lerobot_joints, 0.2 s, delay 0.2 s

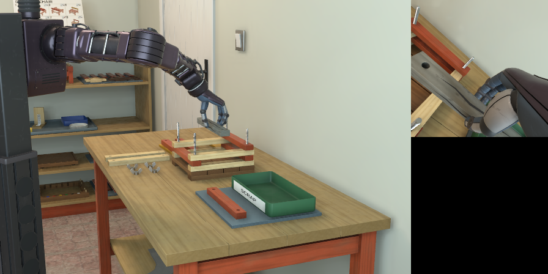R joints 79 101 -97 122 46 -57 72, 369 -449 191, 0 1 -100, 83 -56 -1, 25, tips 13 21 104, 18 58 105, 4 58 105, -10 59 102, -23 54 92. Torso joints 715. Base. Camera -1029 -1426 544, 79 57 -23, 58 -81 -1
{"j1.pos": 79.0, "j2.pos": 100.7, "j3.pos": -97.2, "j4.pos": 121.5, "j5.pos": 45.9, "j6.pos": -56.6, "j7.pos": 72.1, "grip.pos": 31, "thumb_x.pos": 12.6, "thumb_y.pos": 20.6, "thumb_z.pos": 104.5, "index_x.pos": 17.6, "index_y.pos": 58.3, "index_z.pos": 105.5, "middle_x.pos": 3.8, "middle_y.pos": 58.3, "middle_z.pos": 105.2, "ring_x.pos": -10.1, "ring_y.pos": 58.5, "ring_z.pos": 102.0, "little_x.pos": -23.0, "little_y.pos": 54.3, "little_z.pos": 91.9, "t1.pos": 714.8, "forward.pos": 0.0, "left.pos": 0.0, "turn_left.pos": 0.0}

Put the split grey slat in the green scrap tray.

{"j1.pos": 78.6, "j2.pos": 107.8, "j3.pos": -96.7, "j4.pos": 104.6, "j5.pos": 62.2, "j6.pos": -42.5, "j7.pos": 46.3, "grip.pos": 13, "thumb_x.pos": 11.4, "thumb_y.pos": 30.3, "thumb_z.pos": 102.6, "index_x.pos": 17.6, "index_y.pos": 53.3, "index_z.pos": 104.5, "middle_x.pos": 3.8, "middle_y.pos": 54.2, "middle_z.pos": 104.2, "ring_x.pos": -10.0, "ring_y.pos": 57.4, "ring_z.pos": 101.7, "little_x.pos": -23.1, "little_y.pos": 55.1, "little_z.pos": 91.9, "t1.pos": 714.0, "forward.pos": 0.0, "left.pos": 0.0, "turn_left.pos": 0.0}
